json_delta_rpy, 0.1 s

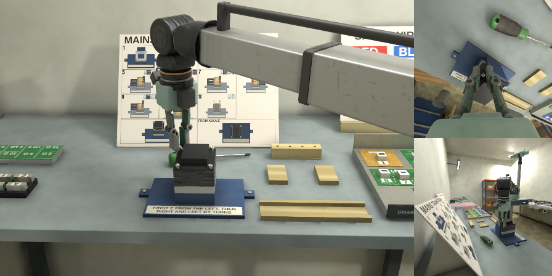R 681 -580 103, 0 0 -100, -80 -60 0, 13. Base. Camera 566 285 505, 6 -91 -41, -100 -6 -2

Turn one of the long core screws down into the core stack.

{"arm": {"position": {"x": 0.5, "y": 2.0, "z": 0.0}, "rotation": {"roll": 0.0, "pitch": 0.0, "yaw": 13.0}, "grip": 0.24}}
